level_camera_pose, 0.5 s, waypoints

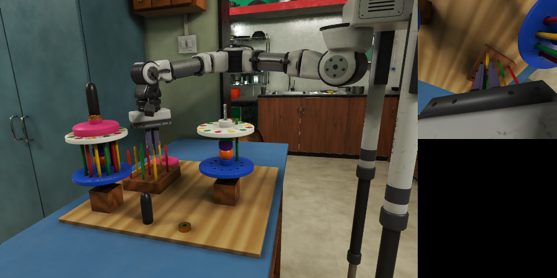R -174 228 767, 1 100 0, -90 1 -44, 7. Base. Camera 1172, -1 25 97, 100 4 0
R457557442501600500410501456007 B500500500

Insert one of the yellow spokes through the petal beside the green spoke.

R461532441501600500410501456000
